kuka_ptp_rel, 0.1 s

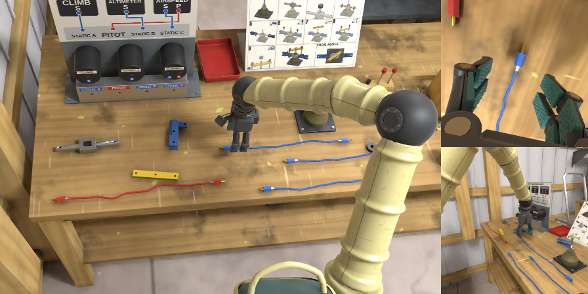R joints 153 23 10 110 -32 -49 -49, 684 -289 73, -1 1 -100, 94 -34 -1, 71. Torso joints 435. Camera 22 214 1354, 43 -29 -85, -43 -90 9

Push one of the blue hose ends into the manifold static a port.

PTP_REL {A1 -0.75, A2 -0.20, A3 -0.12, A4 0.09, A5 -0.20, A6 0.87, A7 0.15}
GRIP(35.8)
